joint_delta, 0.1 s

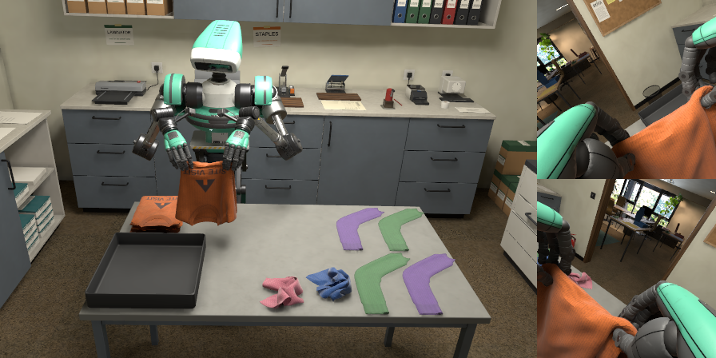R joints 50 19 -21 101 39 -82 23, 587 -77 320, 17 33 -93, 93 25 26, 1, tips 21 43 122, 22 61 126, 3 58 125, -12 64 120, -27 55 109. L joints 55 22 -31 104 33 -82 34, 584 60 321, 22 -25 -94, -95 16 -26, 3, tips 13 -43 122, 18 -61 126, 4 -60 126, -13 -52 122, -28 -53 109. Torso joints 318. Base. Camera 2111 139 1012, -90 4 -44, 3 100 3

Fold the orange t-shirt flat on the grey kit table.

R500500500500500500500499t498522489i498481493m501493497r500501500l500500500 L499501500502500500501497t506477489i501521492m500510495r500499500 B493450500
